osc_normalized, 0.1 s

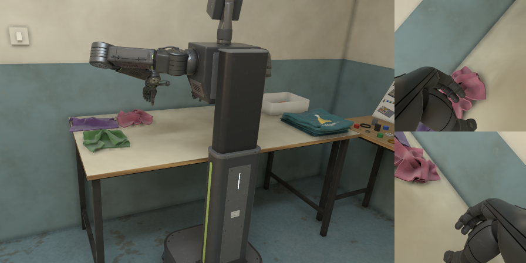R 426 -78 173, 9 0 -100, 96 26 9, 35, tips 13 16 104, 18 63 105, 3 64 105, -10 64 102, -23 66 92. L 426 191 172, 8 0 -100, -98 21 -8, 35, tips 13 -16 104, 18 -63 105, 4 -64 105, -11 -64 102, -24 -65 92. Base. Camera -1182 746 658, 83 -43 -36, -44 -90 6

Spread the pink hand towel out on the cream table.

[0.000, 0.000, 0.000, 0.000, 0.000, 0.000, 0.13, 0.000, 0.000, 0.000, 0.000, 0.000, 0.000, 0.000, 0.000, 0.000, 0.000, 0.000, 0.000, 0.000, 0.000, 0.000, 0.000, 0.000, 0.000, 0.000, 0.000, 0.000, 0.14, 0.000, 0.000, 0.000, 0.000, 0.000, 0.000, 0.000, 0.000, 0.000, 0.000, 0.000, 0.000, 0.000, 0.000, 0.000, -0.002, 0.152, -0.001]
